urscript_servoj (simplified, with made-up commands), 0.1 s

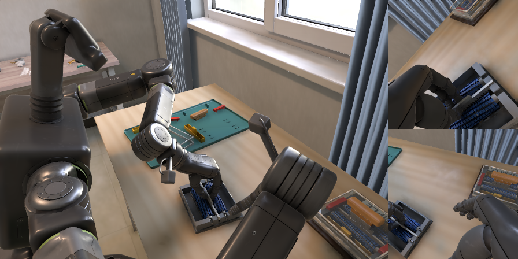R joints 101 87 -60 108 -62 80 -148, 445 -330 165, -32 54 -78, 95 15 -28, 96, tips 15 -12 123, 21 106 124, 4 106 125, -13 107 122, -28 104 102. L joints 116 -5 -94 112 55 -95 105, 422 -142 38, 7 1 -100, -98 21 -7, 0, tips 15 -39 124, 24 -54 125, 5 -52 124, -10 -43 56, -22 -41 51. Torso joints 91. Base. Camera 199 -673 600, 30 79 -53, 91 -41 -9
right: servoj([1.7617, 1.5174, -1.0433, 1.8893, -1.0829, 1.4010, -2.5746])
right: rq_move(0)
right: set_thumb([0.015, -0.012, 0.123])
right: set_index([0.021, 0.106, 0.124])
right: set_middle([0.004, 0.106, 0.125])
right: set_ring([-0.013, 0.107, 0.122])
right: set_little([-0.028, 0.104, 0.102])
left: servoj([2.0205, -0.0952, -1.6401, 1.9494, 0.9645, -1.6649, 1.8267])
left: rq_move(255)
left: set_thumb([0.015, -0.039, 0.124])
left: set_index([0.024, -0.054, 0.125])
left: set_middle([0.005, -0.052, 0.124])
left: set_ring([-0.010, -0.043, 0.056])
left: set_little([-0.022, -0.041, 0.051])
set_torso([0.091])
set_base([0.000, 0.000, 0.0000])

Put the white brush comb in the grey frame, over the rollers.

left: servoj([2.0219, -0.0969, -1.6375, 1.9489, 0.9671, -1.6660, 1.8260])
left: set_thumb([0.015, -0.038, 0.124])
left: set_index([0.024, -0.055, 0.125])
left: set_middle([0.005, -0.053, 0.124])
left: set_little([-0.021, -0.041, 0.051])
